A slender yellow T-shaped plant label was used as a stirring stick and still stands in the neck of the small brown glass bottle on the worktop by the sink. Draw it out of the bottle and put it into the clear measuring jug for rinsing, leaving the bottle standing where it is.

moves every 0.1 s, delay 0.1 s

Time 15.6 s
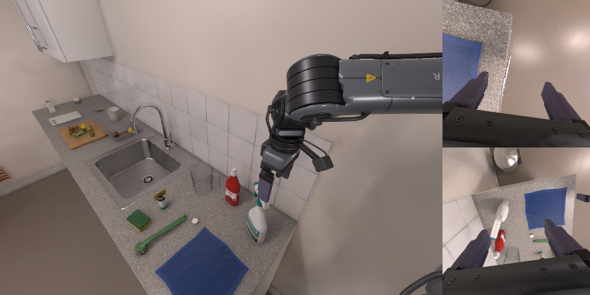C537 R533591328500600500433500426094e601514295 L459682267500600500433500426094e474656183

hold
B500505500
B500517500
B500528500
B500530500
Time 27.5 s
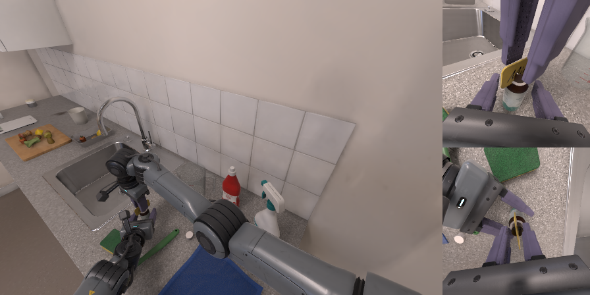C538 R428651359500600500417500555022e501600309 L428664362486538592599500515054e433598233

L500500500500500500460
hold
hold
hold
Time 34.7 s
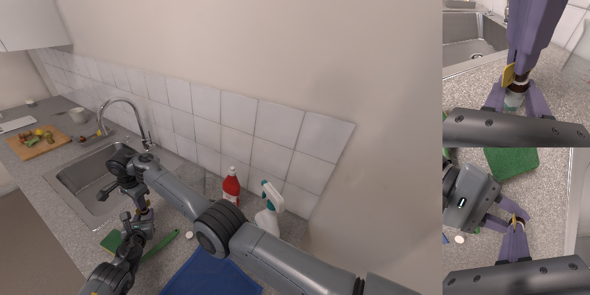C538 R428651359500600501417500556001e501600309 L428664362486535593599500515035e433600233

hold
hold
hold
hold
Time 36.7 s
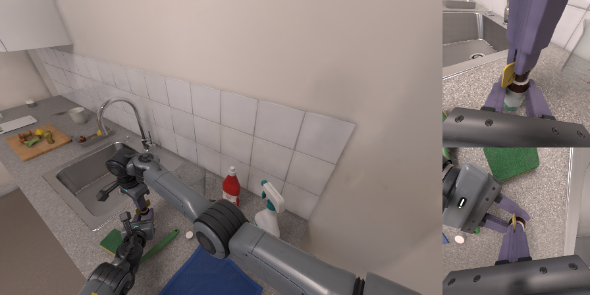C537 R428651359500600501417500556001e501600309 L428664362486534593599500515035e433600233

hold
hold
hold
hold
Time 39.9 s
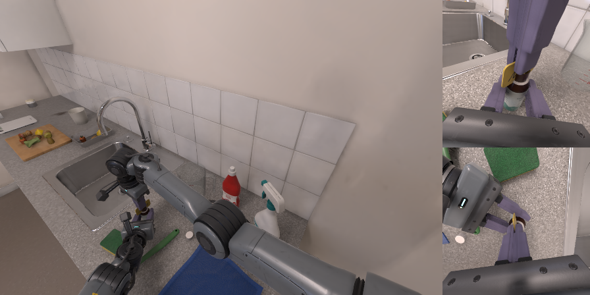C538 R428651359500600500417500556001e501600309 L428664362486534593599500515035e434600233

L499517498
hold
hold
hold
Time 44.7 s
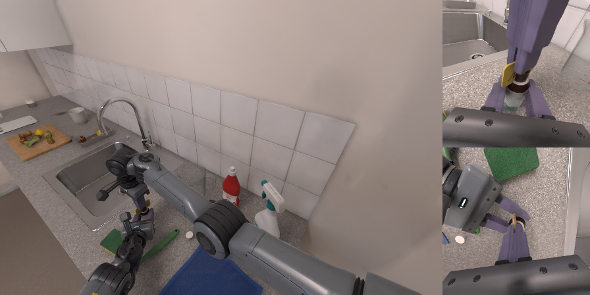C537 R428651359500600500417500556001e501600309 L428664363486534593599500515034e434600233

hold
hold
hold
hold
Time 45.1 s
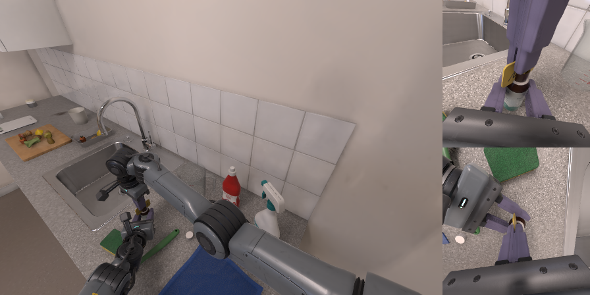C537 R428651359500600500417500556001e501600309 L428664363486534593599500515034e434600233

hold
hold
hold
hold
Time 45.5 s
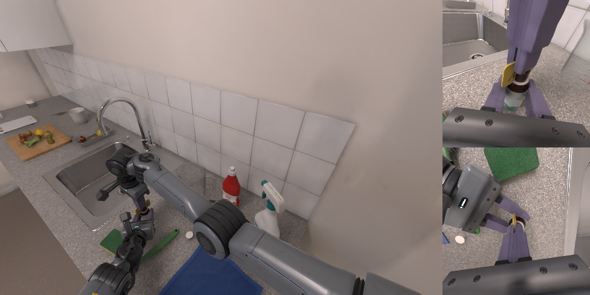C537 R428651359500600500417500556001e501600309 L428664363486534593599500515034e434600233

hold
hold
hold
hold
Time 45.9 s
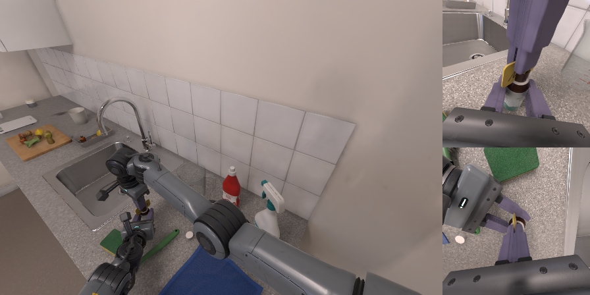C537 R428651359500600500417500556001e501600309 L428664363486534593599500515034e434600233

hold
hold
R499485500
hold
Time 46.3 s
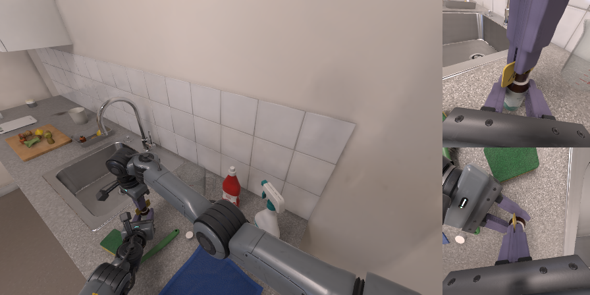C537 R428651359500600500417500556001e501600309 L428664363486534593599500515034e434600233

hold
hold
hold
hold
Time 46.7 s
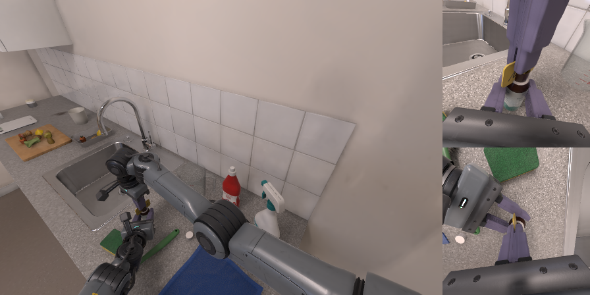C537 R428651359500600500417500556001e501600309 L428664363486534593599500515034e434600233

hold
hold
hold
hold
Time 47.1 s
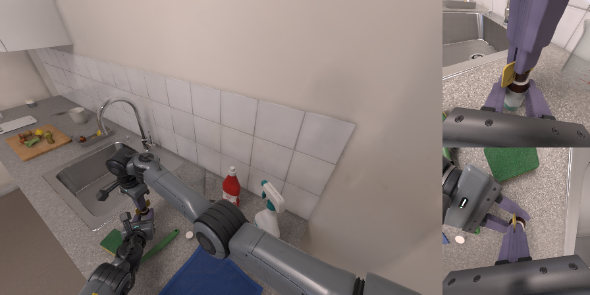C537 R428651359500600500417500556001e501600309 L428664363486534593599500515034e434600233

hold
hold
hold
hold
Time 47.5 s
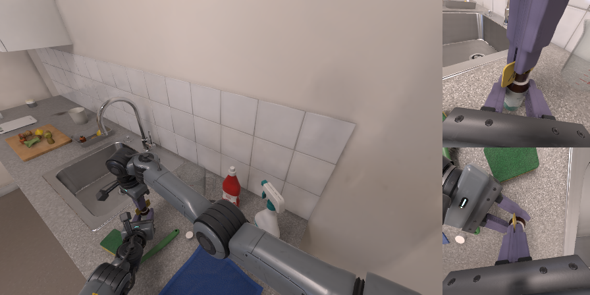C537 R428651359500600500417500556001e501600309 L428664363486534593599500515034e434600233

hold
hold
hold
hold
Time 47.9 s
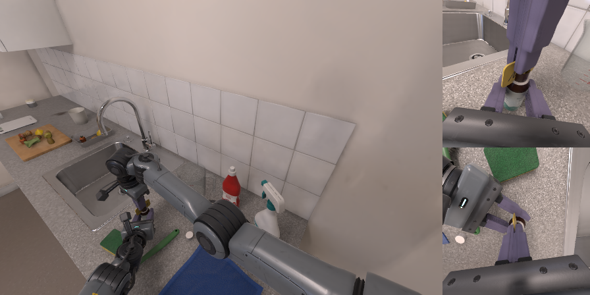C537 R428651359500600500417500556001e501600309 L428664363486534593599500515034e434600233

hold
hold
hold
hold
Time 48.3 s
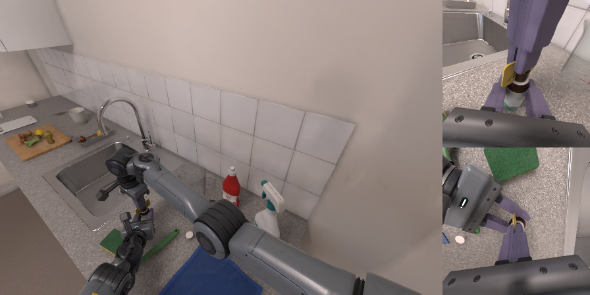C537 R428651359500600500417500556001e501600309 L428664363486534593599500515034e434600233

hold
hold
hold
hold
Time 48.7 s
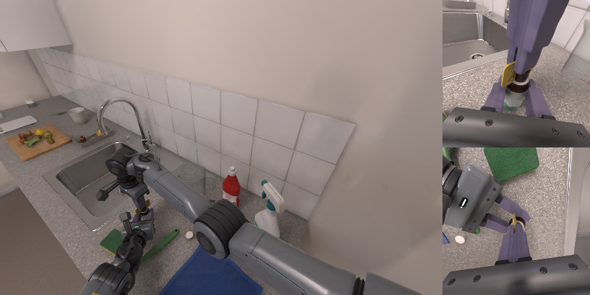C537 R428651359500600500417500556001e501600309 L428664363486534593599500515034e434600233

hold
hold
hold
hold
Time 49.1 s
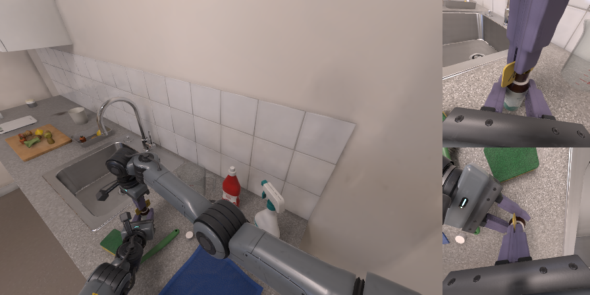C537 R428651359500600500417500556001e501600309 L428664363486534593599500515034e434600233

hold
hold
hold
hold
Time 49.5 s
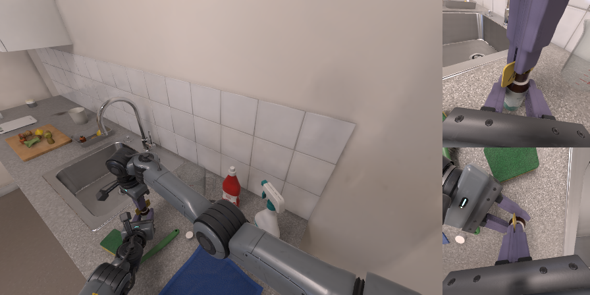C537 R428651359500600500417500556001e501600309 L428664363486534593599500515034e434600233

hold
hold
hold
hold
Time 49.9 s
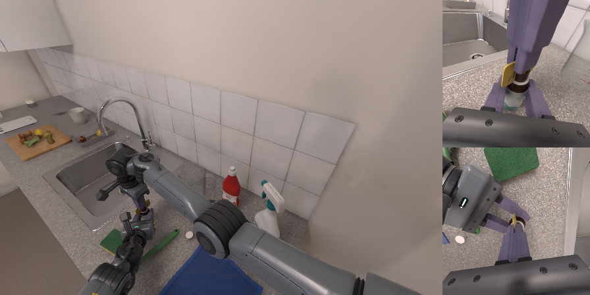C537 R428651359500600500417500556001e501600309 L428664363486534593599500515034e434600233

hold
hold
hold
hold
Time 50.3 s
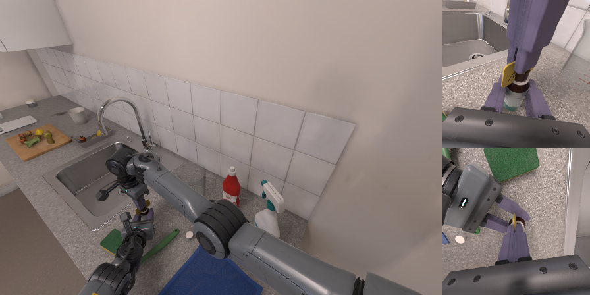C537 R428651359500600500417500556001e501600309 L428664363486534593599500515034e434600233

hold
hold
hold
hold
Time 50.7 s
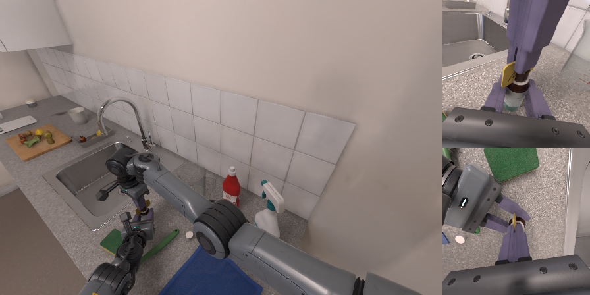C537 R428651359500600500417500556001e501600309 L428664363486534593599500515034e434600233

hold
hold
hold
hold
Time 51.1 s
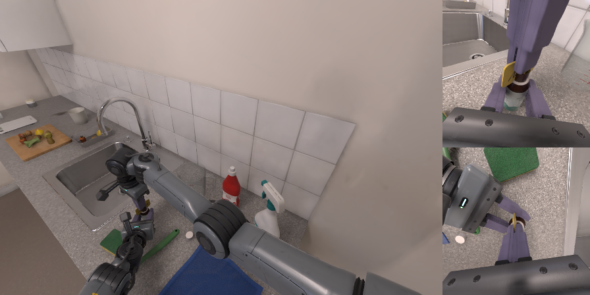C537 R428651359500600500417500556001e501600309 L428664363486534593599500515034e434600233

hold
hold
hold
hold
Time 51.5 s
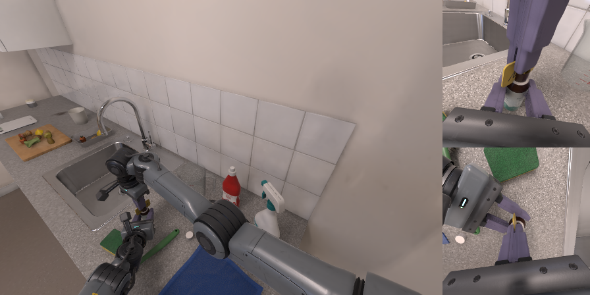C537 R428651359500600500417500556001e501600309 L428664363486534593599500515034e434600233

hold
hold
hold
hold
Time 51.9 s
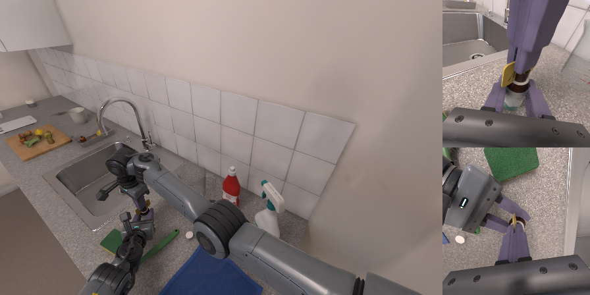C537 R428651359500600500417500556001e501600309 L428664363486534593599500515034e434600233

hold
hold
hold
hold
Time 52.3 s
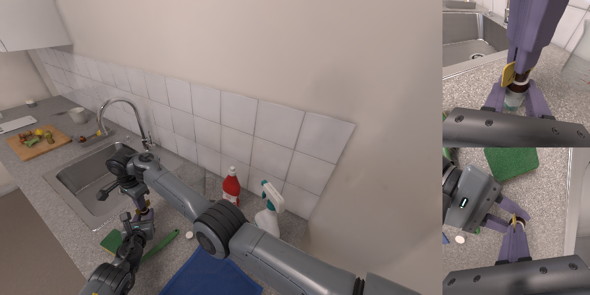C537 R428651359500600500417500556001e501600309 L428664363486534593599500515034e434600233

hold
hold
hold
hold
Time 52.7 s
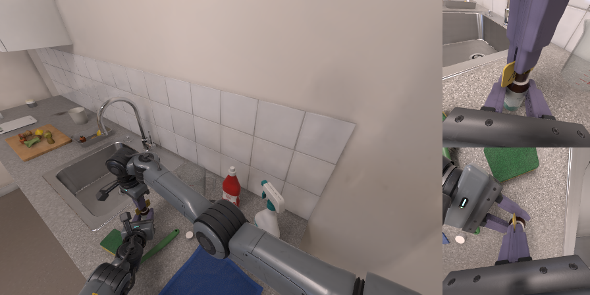C537 R428651359500600500417500556001e501600309 L428664363486534593599500515034e434600233

hold
hold
hold
hold
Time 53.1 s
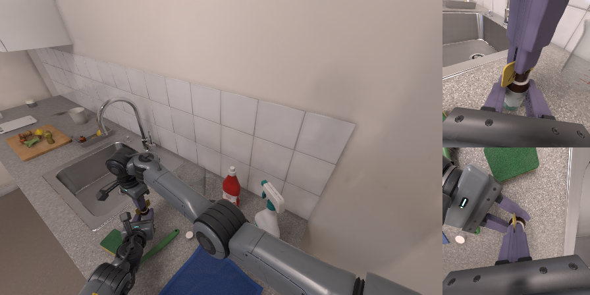C537 R428651359500600500417500556001e501600309 L428664363486534593599500515034e434600233

hold
hold
hold
hold
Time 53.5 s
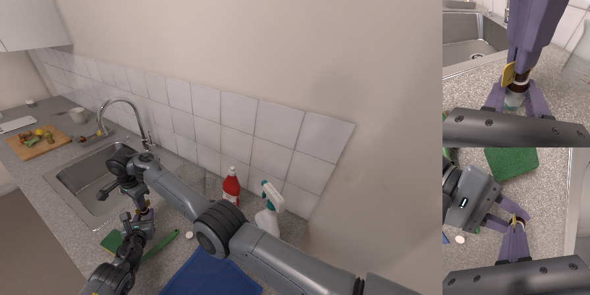C537 R428651359500600500417500556001e501600309 L428664363486534593599500515034e434600233

hold
hold
hold
hold
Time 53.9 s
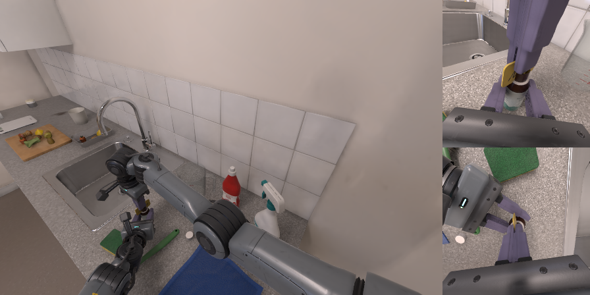C537 R428651359500600500417500556001e501600309 L428664363486534593599500515034e434600233

hold
hold
hold
hold
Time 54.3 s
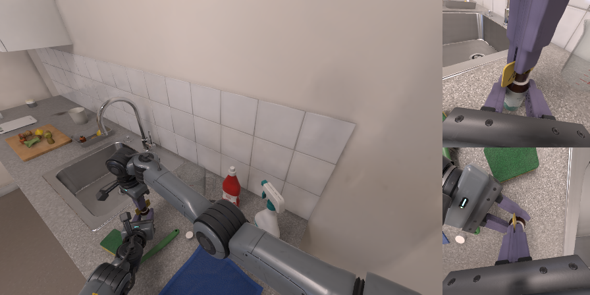C537 R428651359500600500417500556001e501600309 L428664363486534593599500515034e434600233

hold
hold
hold
hold
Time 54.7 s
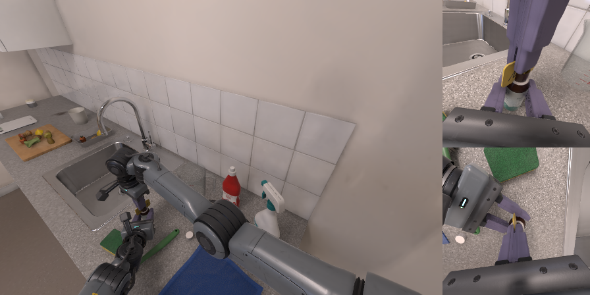C537 R428651359500600500417500556001e501600309 L428664363486534593599500515034e434600233

hold
hold
hold
hold
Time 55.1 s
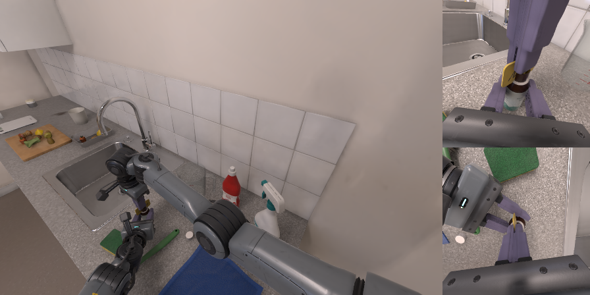C537 R428651359500600500417500556001e501600309 L428664363486534593599500515034e434600233

hold
hold
hold
hold
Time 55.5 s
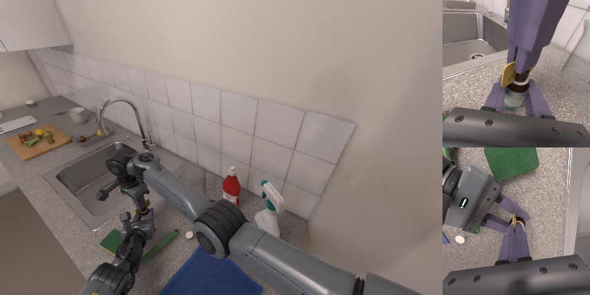C537 R428651359500600500417500556001e501600309 L428664363486534593599500515034e434600233

hold
hold
hold
hold
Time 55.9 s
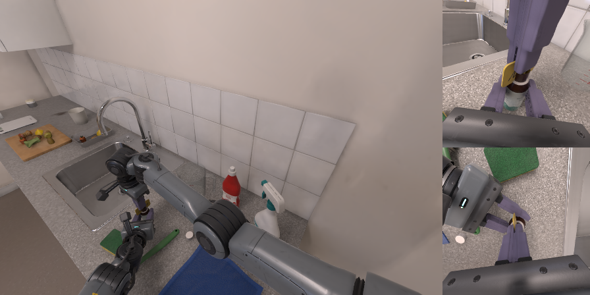C537 R428651359500600500417500556001e501600309 L428664363486534593599500515034e434600233

hold
hold
hold
hold
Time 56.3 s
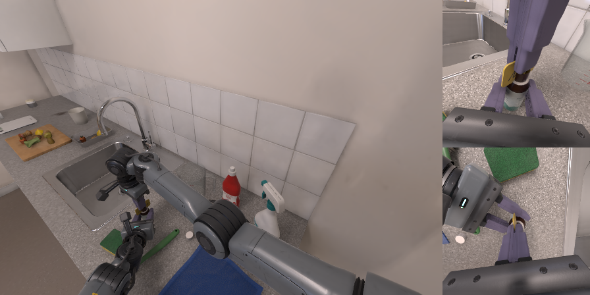C537 R428651359500600500417500556001e501600309 L428664363486534593599500515034e434600233

hold
hold
hold
hold
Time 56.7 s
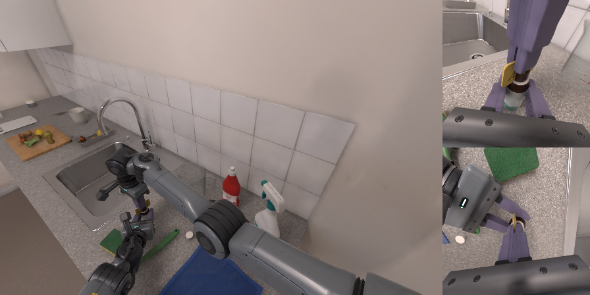C537 R428651359500600500417500556001e501600309 L428664363486534593599500515034e434600233

hold
hold
hold
hold
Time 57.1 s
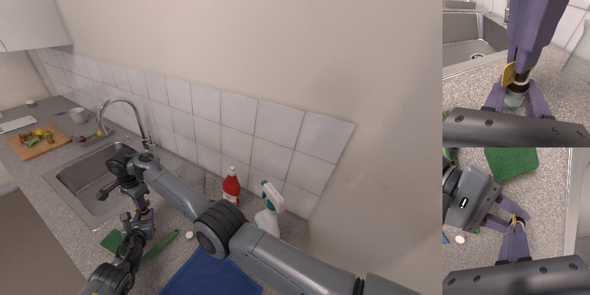C537 R428651359500600500417500556001e501600309 L428664363486534593599500515034e434600233

hold
hold
hold
hold
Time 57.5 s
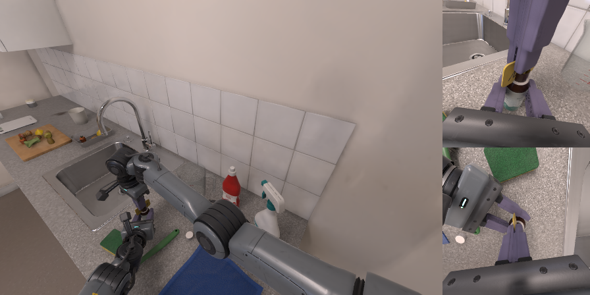C537 R428651359500600500417500556001e501600309 L428664363486534593599500515034e434600233

hold
hold
hold
hold
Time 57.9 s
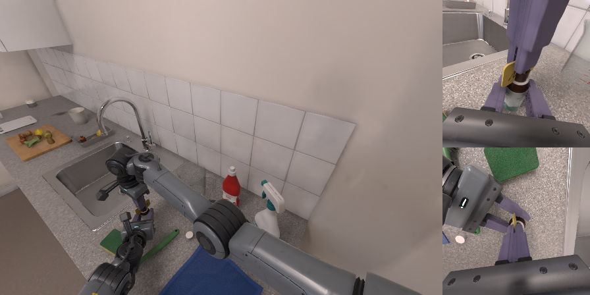C537 R428651359500600500417500556001e501600309 L428664363486534593599500515034e434600233

hold
hold
hold
hold
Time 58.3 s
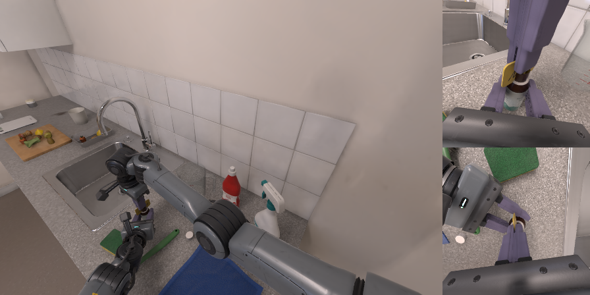C537 R428651359500600500417500556001e501600309 L428664363486534593599500515034e434600233

hold
hold
hold
hold
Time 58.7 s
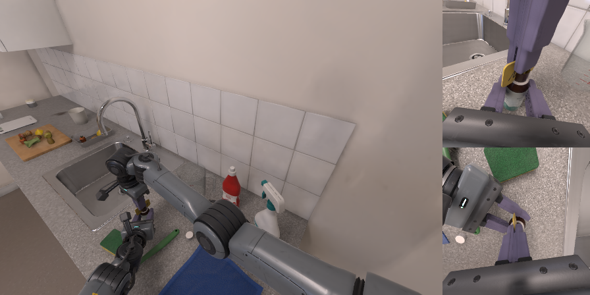C537 R428651359500600500417500556001e501600309 L428664363486534593599500515034e434600233

hold
hold
hold
hold
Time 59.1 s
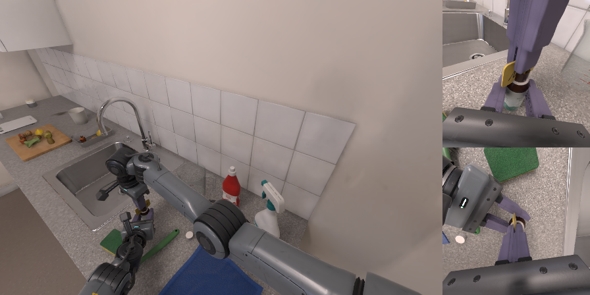C537 R428651359500600500417500556001e501600309 L428664363486534593599500515034e434601233

hold
hold
hold
hold
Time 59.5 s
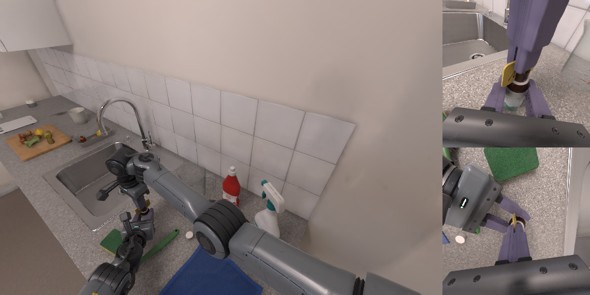C537 R428651359500600500417500556001e501600309 L428664363486534593599500515034e434601233

hold
hold
hold
hold
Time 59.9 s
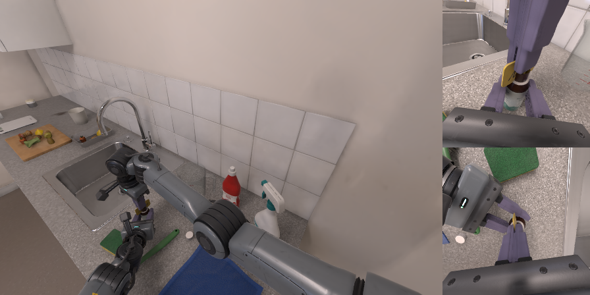C537 R428651359500600500417500556001e501600309 L428664363486534593599500515034e434601233

hold
hold
hold
hold
